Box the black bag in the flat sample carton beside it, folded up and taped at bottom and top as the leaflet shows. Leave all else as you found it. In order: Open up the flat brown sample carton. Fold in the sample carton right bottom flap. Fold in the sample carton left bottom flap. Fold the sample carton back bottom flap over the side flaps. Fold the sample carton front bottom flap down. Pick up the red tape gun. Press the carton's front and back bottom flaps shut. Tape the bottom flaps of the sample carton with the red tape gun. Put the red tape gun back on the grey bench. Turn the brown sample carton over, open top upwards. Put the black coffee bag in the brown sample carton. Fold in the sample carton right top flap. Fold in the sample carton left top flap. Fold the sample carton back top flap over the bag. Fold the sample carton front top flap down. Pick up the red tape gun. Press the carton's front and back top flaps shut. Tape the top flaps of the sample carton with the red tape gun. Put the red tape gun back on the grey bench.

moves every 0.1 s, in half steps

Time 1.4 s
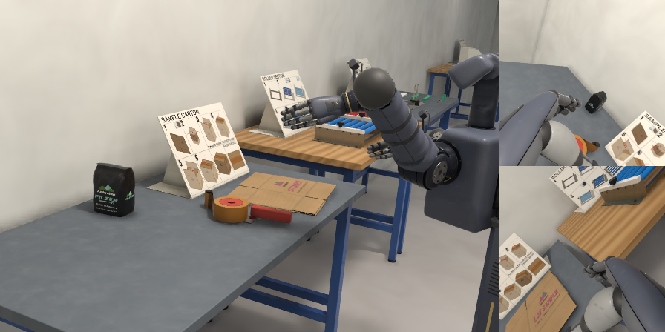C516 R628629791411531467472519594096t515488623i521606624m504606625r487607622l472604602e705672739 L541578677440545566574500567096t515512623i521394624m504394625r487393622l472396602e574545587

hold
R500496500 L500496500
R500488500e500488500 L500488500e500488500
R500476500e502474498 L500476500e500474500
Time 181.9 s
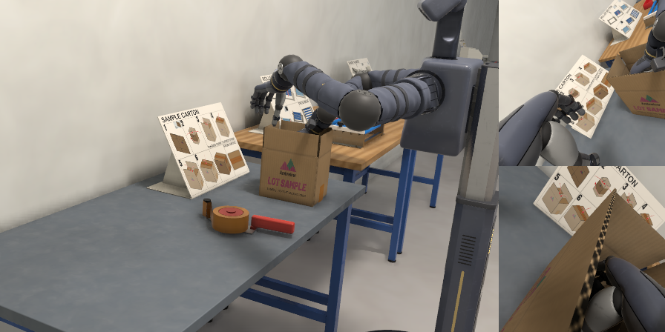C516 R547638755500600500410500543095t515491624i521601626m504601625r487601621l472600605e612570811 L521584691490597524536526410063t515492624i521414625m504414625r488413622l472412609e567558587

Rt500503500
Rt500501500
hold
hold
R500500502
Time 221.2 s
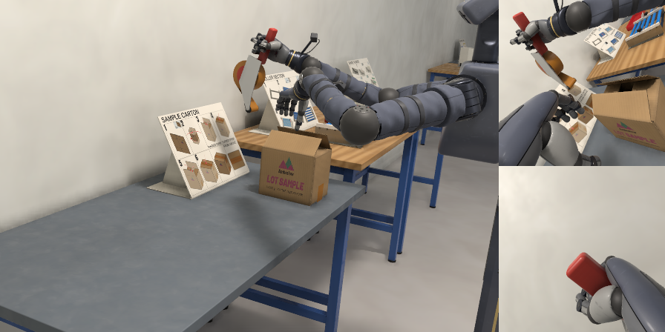C516 R505534769415484449457466583000t515548619i520536576m505535576r491529572l477545595e630580779 L541590712491594533525534409070t515496624i521411626m504411625r487410622l472409608e571569599

hold
hold
hold
R500498500503500497500
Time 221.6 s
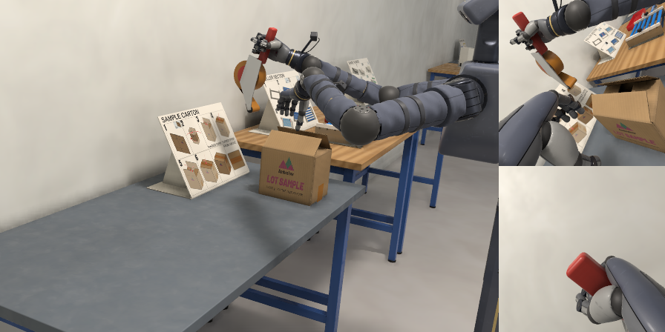C516 R505534770415485450457466583000t515548619i520536576m505535576r491529572l477545595e630579781 L541590713491594533525534409070t515496624i521411626m504411625r487410622l472409608e571570599

L500500498
hold
L502498498
hold
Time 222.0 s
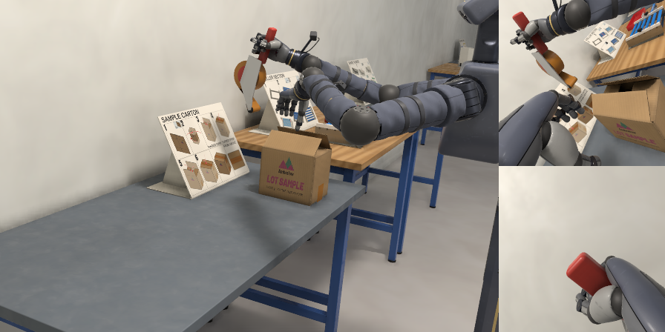C516 R505534770415486450456466583000t515548619i520536576m505535576r491529572l477545595e630578782 L541590712491594533525534409070t515496624i521411626m504411625r487410622l472409608e571570599

hold
hold
L510504518494516501500
L521508539488530503500
L525508548484534501500
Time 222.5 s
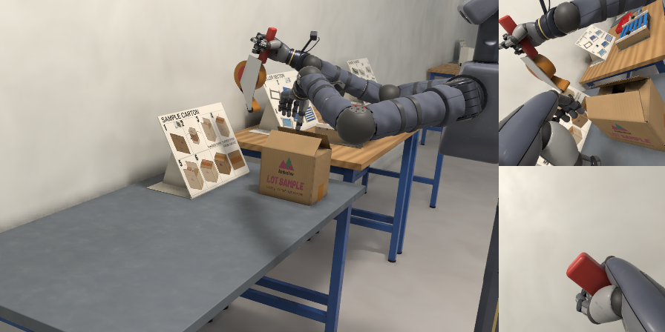C516 R505534769415486449456466583000t515548619i520536576m505535576r491529572l477545595e630578782 L543591716493595529514530406070t515496624i521411626m504411625r487410622l472409608e568570605

L524508546484534501500
L526510544486534503500
L526508544486534503500
L526508544484534501500
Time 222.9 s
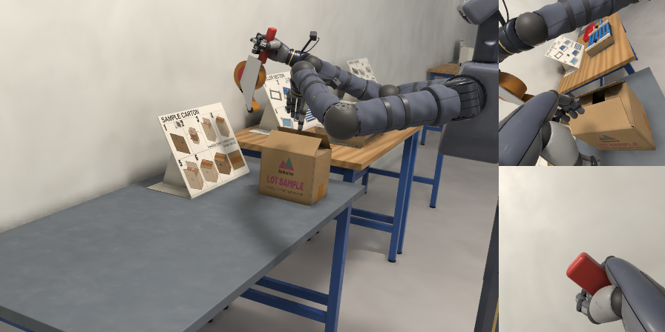C516 R505534770415486450456466583000t515548619i520536576m505535576r491529572l477545595e630578782 L548593726498598519488519402070t515496624i521411626m504411625r487410622l472409608e563571619

L524510544484532501500
L524510546484532503500e487490572
L526508545486534503500e490486576
L526510544486534501500e494486577
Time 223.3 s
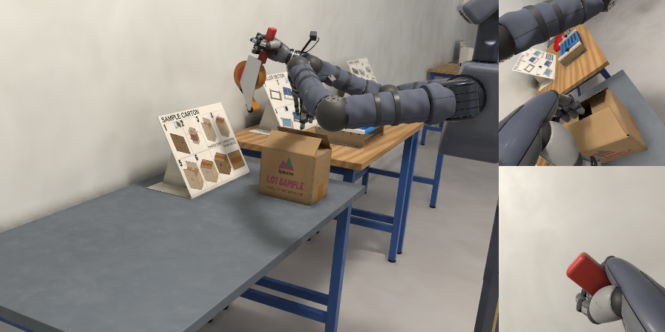C516 R505534770415486450456466583000t515548619i520536576m505535576r491529572l477545595e630578782 L554596735500600507463507407070t515496624i521411626m504411625r487410622l472409608e560569637

R502502498502500498500 L526512544486530501500
R498528500498496492500e505492515 L528518545490518502500
R493556506493494487500e513490522 L529526547
R492570510490494484500e511488522 L529530547
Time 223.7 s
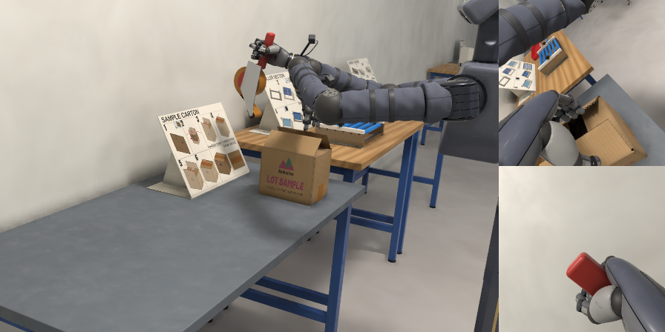C516 R504541770415489448453471583000t515548619i520536576m505535576r491529572l477545595e631577784 L559600745500600500450500414070t515496624i521411626m504411625r487410622l472409608e560568651

R491570506492492483500e512486520 L526532544
R493570506495494485500e507494513 L516546527
R493570506496496489500e503504503 L508560509
R495572503496498493500e499518494 L502558500
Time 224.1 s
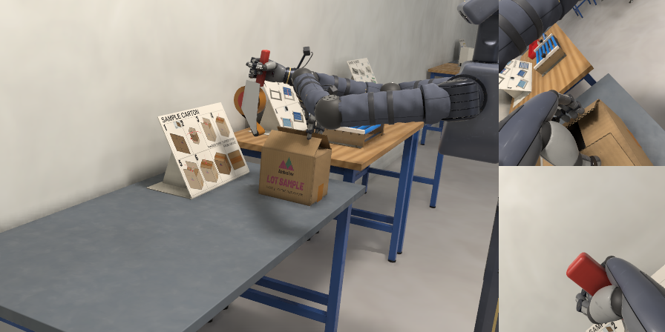C516 R502557772417494445446482582000t515548619i520536576m505535576r491529572l477545595e633577786 L563611752500600500450500413070t515496624i521411626m504411625r487410622l472409608e562573656

R494572501498500492500e501534484 L499550496
R494570501e498544474 L501544496
R496566501499500496500e500546469 L502540498t500499500
R497542503499500496500e500528480 L500530498
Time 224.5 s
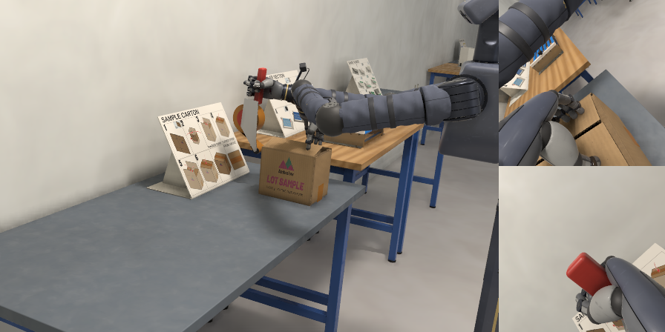C516 R501573772417496445446486583000t515548619i520536576m505535576r491529572l477545595e633587781 L563618752500600501450501413069t515496624i521411626m504412624r487410622l472409608e563577655

Re499506494
Lm499497502
hold
R498500500 Lt500501500m499496502
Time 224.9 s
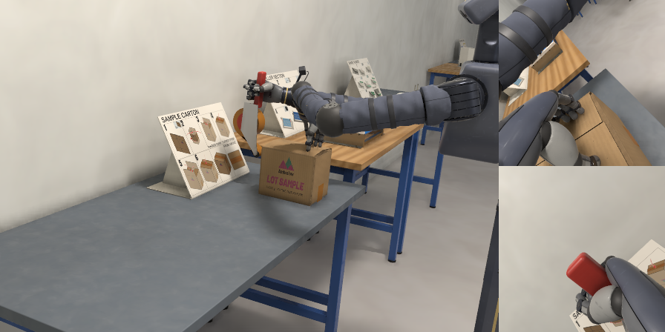C516 R501574772417496445446487583000t515548619i520536576m505535576r491529572l477545595e633588779 L563619752500600501450500413068t515495624i521411626m504413625r487410622l472409608e563578655

hold
R500500500 Lm500495501
R514498491
R531498481 L500514498t500502500m500494501
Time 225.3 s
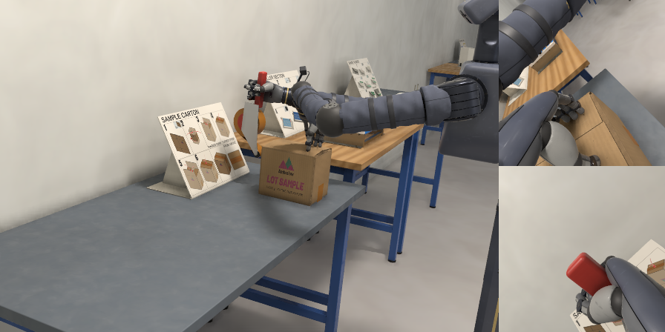C516 R503574771417496445446486583000t515548619i520536576m505535576r491529572l477545595e634588782 L563619752499600501450500413068t515495624i521411626m504413625r487410622l472409608e563578655

R531502483502504498500
R522504489503508497500 Lm499494501
R513504493503510497500 Lm499493501
R507504496503508497500 Lt500502500
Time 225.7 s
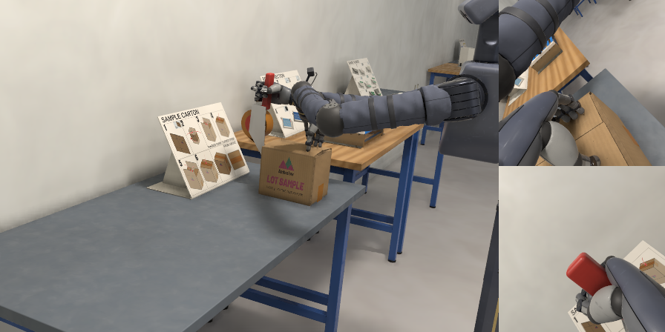C516 R508575768414498449450486586000t515548619i520536576m505535576r491529572l477545595e638586788 L563619752499600501450500413069t515495624i521411626m504412625r487410622l472409608e563578655

R507502494502504498500e504492509
R511502494e507492513 Lm500494501
R509500496l499502500e506494511
Rr500501494l499503500e501492506 Lt500503501
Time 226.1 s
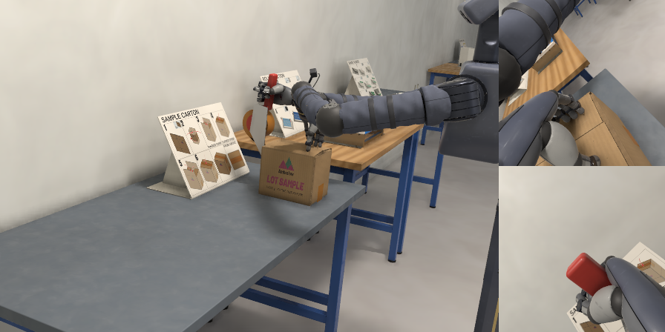C516 R510575767413497451452485586000t514548619i520536576m505535576r491529573l477546595e640587789 L563619752499600501450500413069t515495624i521411626m504411625r487410622l472409608e563578655

Lt500503500m500494500
Rl499502499
Rl499502499 Lm500497500
R503500497 Lt500494500i500504500m500503500
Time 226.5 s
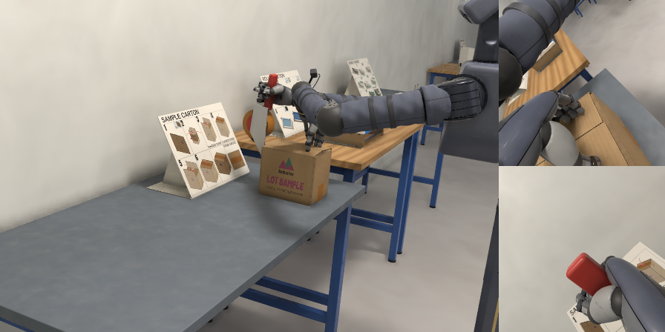C516 R510575767413497451451485586000t514548619i520536576m505535576r491529573l475549594e640587789 L563619752499600500450500413071t515496624i521411626m504409625r487410622l472409608e563578655

R515500493 Lt501487500i500507500m500505500
R520500489
Lt500490500i500504500
Lt500494500i500502500m500502500
